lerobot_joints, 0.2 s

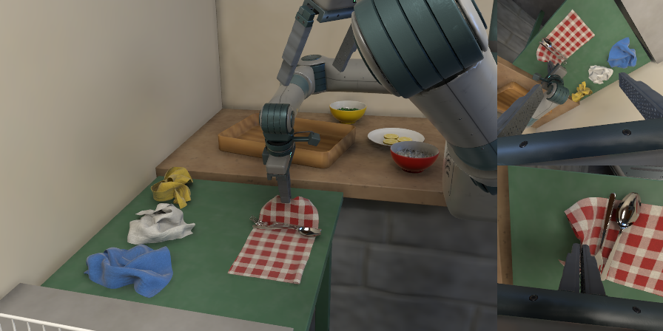R joints 87 23 -94 113 -95 104 -89, 508 -119 80, 0 -31 -95, 0 95 -31, 3. L joints 147 53 -89 128 -54 83 -134, 388 175 492, 39 -27 -88, 58 82 0, 128. Torso joints 745. Base. Camera 241 1066 694, 27 -88 -39, -96 -28 -4
{"right_j1.pos": 86.6, "right_j2.pos": 22.7, "right_j3.pos": -94.4, "right_j4.pos": 113.2, "right_j5.pos": -94.9, "right_j6.pos": 104.2, "right_j7.pos": -89.2, "right_grip.pos": 3, "left_j1.pos": 147.4, "left_j2.pos": 53.0, "left_j3.pos": -89.3, "left_j4.pos": 128.2, "left_j5.pos": -53.6, "left_j6.pos": 83.0, "left_j7.pos": -133.9, "left_grip.pos": 100, "t1.pos": 745.3, "forward.pos": 0.0, "left.pos": 0.0, "turn_left.pos": 0.0}

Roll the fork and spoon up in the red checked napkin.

{"right_j1.pos": 88.8, "right_j2.pos": 17.9, "right_j3.pos": -97.6, "right_j4.pos": 110.5, "right_j5.pos": -93.0, "right_j6.pos": 105.1, "right_j7.pos": -87.1, "right_grip.pos": 0, "left_j1.pos": 147.4, "left_j2.pos": 53.0, "left_j3.pos": -89.3, "left_j4.pos": 128.1, "left_j5.pos": -53.5, "left_j6.pos": 83.0, "left_j7.pos": -134.0, "left_grip.pos": 100, "t1.pos": 744.8, "forward.pos": 0.1, "left.pos": -0.2, "turn_left.pos": 0.0}
